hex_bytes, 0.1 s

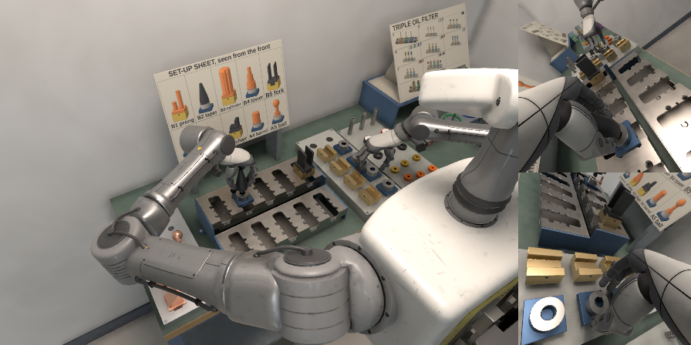R 391 909 921, 0 100 0, -99 0 17, 48, tips 13 19 134, 25 84 136, 7 84 135, -11 43 71. L -55 829 768, 0 100 0, -86 0 -51, 29, tips 15 -27 134, 25 -72 136, 6 -72 135, -11 -47 60. Base. Camera 975, 0 71 70, 100 0 0

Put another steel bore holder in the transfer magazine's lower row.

7FC80084080080080085A8008008008008008008008008008008008007FF804837800800800DD8800800800800800800800800800800800800800800800
